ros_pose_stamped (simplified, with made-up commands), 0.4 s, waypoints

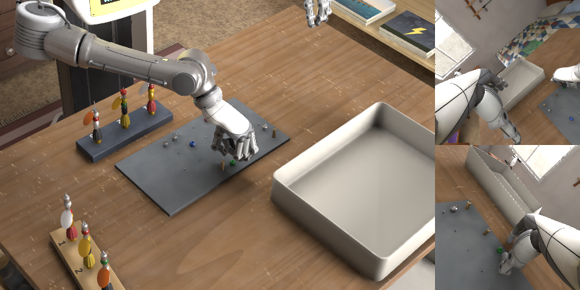R 762 -77 40, 7 -8 -99, 88 47 2, 13, tips 16 30 122, 18 72 124, 7 47 80, -11 44 71. L 678 136 323, 0 0 -100, -100 0 0, 104, tips 9 10 133, 25 -112 135, 6 -113 135, -11 -113 131. Camera 1686 -809 1203, -58 43 -69, 56 83 5
right_pose: {position: {x: 0.7621, y: -0.0774, z: 0.0401}, orientation: {x: 0.515, y: 0.856, z: -0.017, w: 0.051}}
right_gripper: {position: 0.0125}
right_thumb: {thumb_x: 0.0164, thumb_y: 0.0304, thumb_z: 0.1223}
right_index: {index_x: 0.0176, index_y: 0.0716, index_z: 0.1239}
right_middle: {middle_x: 0.0069, middle_y: 0.0466, middle_z: 0.0800}
right_ring: {ring_x: -0.0110, ring_y: 0.0436, ring_z: 0.0713}
left_pose: {position: {x: 0.6780, y: 0.1358, z: 0.3229}, orientation: {x: 0.707, y: -0.707, z: -0.001, w: 0.001}}
left_gripper: {position: 0.1037}
left_thumb: {thumb_x: 0.0088, thumb_y: 0.0100, thumb_z: 0.1331}
left_index: {index_x: 0.0249, index_y: -0.1125, index_z: 0.1348}
left_middle: {middle_x: 0.0065, middle_y: -0.1126, middle_z: 0.1353}
left_ring: {ring_x: -0.0113, ring_y: -0.1132, ring_z: 0.1313}

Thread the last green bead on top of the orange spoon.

right_pose: {position: {x: 0.7607, y: -0.0747, z: 0.0112}, orientation: {x: 0.516, y: 0.855, z: -0.018, w: 0.051}}
right_thumb: {thumb_x: 0.0163, thumb_y: 0.0310, thumb_z: 0.1223}
right_index: {index_x: 0.0175, index_y: 0.0711, index_z: 0.1238}
right_middle: {middle_x: 0.0069, middle_y: 0.0467, middle_z: 0.0802}
right_ring: {ring_x: -0.0110, ring_y: 0.0436, ring_z: 0.0714}
left_pose: {position: {x: 0.6781, y: 0.1357, z: 0.3227}, orientation: {x: 0.707, y: -0.707, z: -0.001, w: 0.000}}
